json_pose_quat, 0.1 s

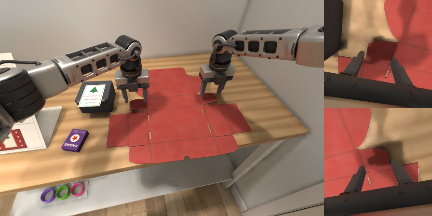R 566 -237 47, 0 -3 -100, 5 -100 3, 59. L 551 67 47, 0 2 -100, 5 -100 -2, 61. Base. Head -4 49. Camera 118 -6 483, 65 -5 -76, -7 -100 0
{"right": {"position": [0.566, -0.237, 0.047], "rotation": [0.013, 1.000, 0.024, 0.002], "gripper": 0.059}, "left": {"position": [0.551, 0.067, 0.047], "rotation": [0.011, -1.000, -0.026, -0.001], "gripper": 0.061}, "base": [0.000, 0.000, 0.000], "head": [-0.071, 0.856]}

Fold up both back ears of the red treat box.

{"right": {"position": [0.567, -0.243, 0.047], "rotation": [0.001, 1.000, 0.025, 0.002]}, "left": {"position": [0.550, 0.072, 0.047], "rotation": [0.003, -1.000, -0.026, -0.002]}, "head": [-0.070, 0.854]}
